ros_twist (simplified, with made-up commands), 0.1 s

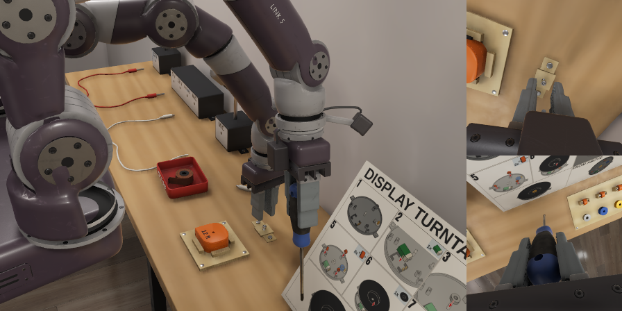R 365 -292 1120, -5 -20 -98, -33 -92 20, 33. L 499 -48 911, -3 -1 -100, 100 -2 -3, 22. Base. Camera -80 -723 1589, 51 69 -52, 81 -58 1

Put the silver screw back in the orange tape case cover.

right_twist: {linear: {x: 0.004, y: 0.002, z: -0.001}, angular: {x: 0.00, y: 0.00, z: 0.00}}
right_gripper: {position: 0.001}
left_twist: {linear: {x: 0.010, y: -0.001, z: -0.010}, angular: {x: 0.06, y: -0.01, z: 0.03}}
left_gripper: {position: 0.022}
cmd_vel: {linear: {x: 0.000, y: 0.000}, angular: {z: 0.00}}
